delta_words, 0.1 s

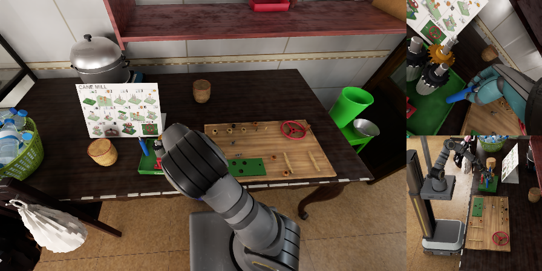R -86 651 474, 2 100 1, 4 -1 100, 11, tips 13 26 104, 18 49 105, 3 51 105. Base. Camera 1543, 0 79 61, 100 0 0

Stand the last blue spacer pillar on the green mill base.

R down 9 tipaway 0 close 11t501516494i499491496m500492496 B500500500
